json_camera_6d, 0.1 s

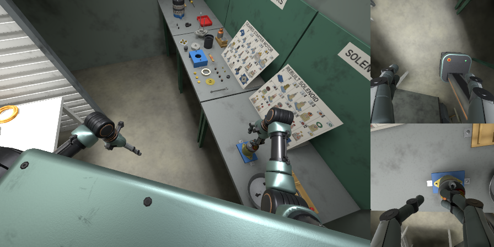R 349 67 798, -4 38 92, 23 90 -36, 32, tips 0 -25 146, 12 23 147, -12 25 147. L -288 122 717, 0 50 87, 97 21 -12, 126, tips 0 75 145, 12 -74 147, -12 -74 147. Base. Camera 1660, 0 -50 -86
{"right": {"position": [0.349, 0.067, 0.798], "rotation": [0.973, -0.198, 0.119, 0.228, 0.903, -0.363], "gripper": 0.032, "thumb": [0.000, -0.025, 0.146], "index": [0.012, 0.023, 0.147], "middle": [-0.012, 0.025, 0.147]}, "left": {"position": [-0.288, 0.122, 0.717], "rotation": [0.245, -0.839, 0.487, 0.969, 0.213, -0.122], "gripper": 0.126, "thumb": [0.000, 0.075, 0.145], "index": [0.012, -0.074, 0.147], "middle": [-0.012, -0.074, 0.147]}, "base": [0.000, 0.000, 0.000]}

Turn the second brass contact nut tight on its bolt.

{"right": {"position": [0.350, 0.065, 0.794], "rotation": [0.977, -0.182, 0.112, 0.211, 0.907, -0.365], "gripper": 0.034, "thumb": [0.000, -0.025, 0.146], "index": [0.012, 0.028, 0.147], "middle": [-0.012, 0.025, 0.147]}, "left": {"position": [-0.287, 0.122, 0.716], "rotation": [0.245, -0.839, 0.486, 0.969, 0.213, -0.121], "gripper": 0.126, "thumb": [0.000, 0.075, 0.145], "index": [0.012, -0.074, 0.147], "middle": [-0.012, -0.074, 0.147]}, "base": [0.000, 0.000, 0.000]}
